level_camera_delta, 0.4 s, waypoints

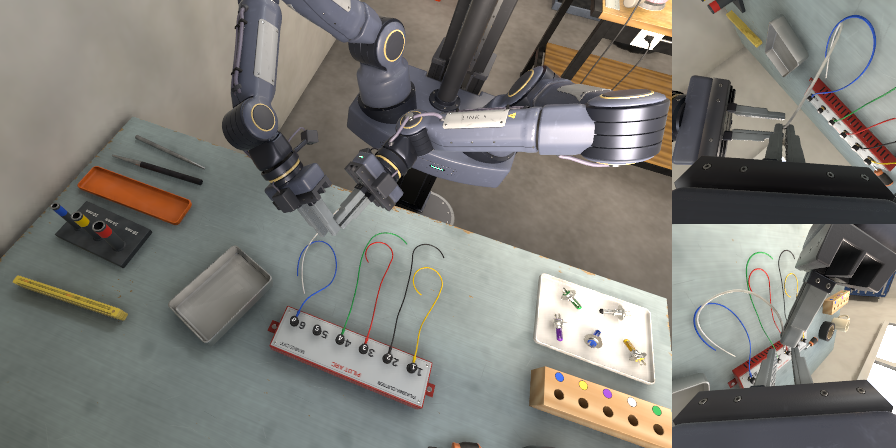R 17 582 318, 58 69 -44, 66 -71 -25, 20. L 44 583 339, -64 31 -70, 65 71 -28, 4. Camera 1623, 5 87 49, 100 -6 0

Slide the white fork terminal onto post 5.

R454453427482488522500 L500500500500500500496
